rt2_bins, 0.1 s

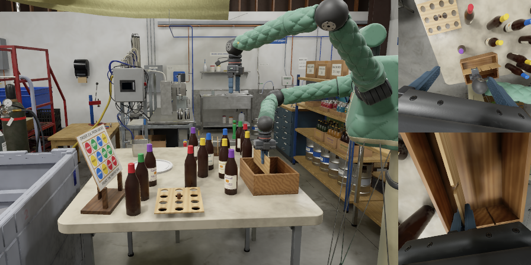R 585 306 151, -1 2 -100, -89 -46 0, 4. L 726 419 545, 0 0 -100, 0 -100 0, 110. Base. Camera 280 2020 667, 36 -91 -20, -93 -37 -1

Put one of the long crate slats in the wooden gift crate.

0 128 128 119 130 128 128 254 128 128 128 128 128 128 0 128 128 128
